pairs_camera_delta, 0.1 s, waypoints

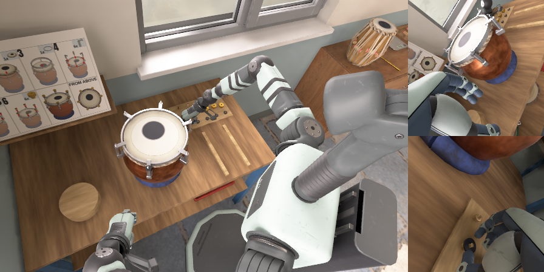R -82 -56 1218, -13 54 83, -95 18 -27, 13, tips 14 21 91, 14 58 92, 5 36 62, -8 34 55. L -193 253 634, -10 54 84, 9 84 -53, 43, tips 13 -12 105, 20 -67 105, 5 -67 105, -8 -34 55. Base. Camera 1012, 13 -54 -83

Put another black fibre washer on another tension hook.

R: rotation rx=+0.3 ry=-0.1 rz=-0.3 grip=-5 thumb thumb_x=+1 thumb_y=+5 thumb_z=+0 index index_x=+1 index_y=-5 index_z=+0 middle middle_x=+0 middle_y=+0 middle_z=+0 ring ring_x=+0 ring_y=+0 ring_z=-1 | L: position x=+0 y=+1 z=+0 rotation rx=+0.1 ry=+0.0 rz=+0.6 grip=-1 thumb thumb_x=+0 thumb_y=+0 thumb_z=+0 index index_x=+0 index_y=+0 index_z=+0 middle middle_x=+0 middle_y=-1 middle_z=+0 ring ring_x=+0 ring_y=+0 ring_z=+0 | base forward=+0 left=+0 turn_left=+0.0
